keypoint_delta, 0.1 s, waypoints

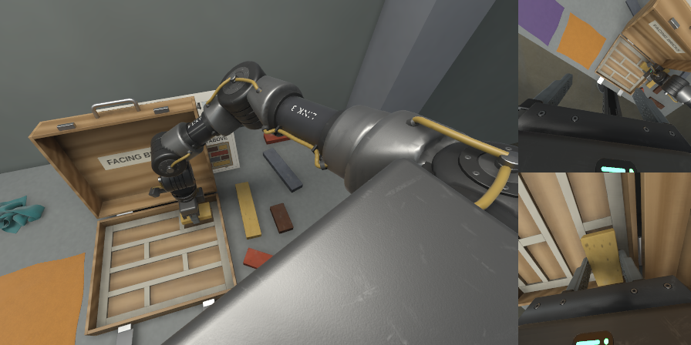R -208 717 354, 0 100 0, -27 0 96, 50. L -507 201 188, 0 100 0, 80 0 61, 110. Base. Head -37 54. Camera 777, 0 81 58, 100 0 0

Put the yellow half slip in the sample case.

R500507498497500511503500492 L500500500 E501500
